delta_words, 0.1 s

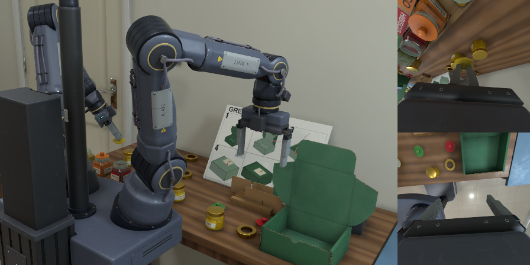R 175 394 1030, 0 100 0, 81 0 -58, 110. L -287 541 1575, 53 84 9, -16 0 99, 14. Base. Camera 686, 1 31 95, 100 -4 0

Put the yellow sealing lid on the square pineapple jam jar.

R right 0 tipaway 0 L left 55 up 5 near 15 tipaway 0 close 6 B500500500
